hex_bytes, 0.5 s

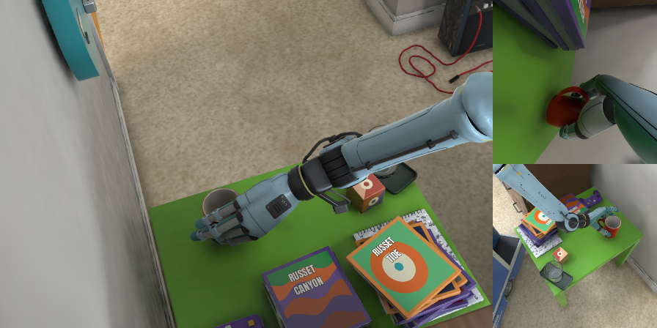R -106 933 576, -68 58 45, -55 0 -84, 70, tips 22 20 152, 31 107 152, 1 107 155, -17 143 139, -37 130 118. Camera 1448, -6 80 60, 100 8 0

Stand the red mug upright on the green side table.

85E808843800800800840800800800800800800800800800800800800800800800
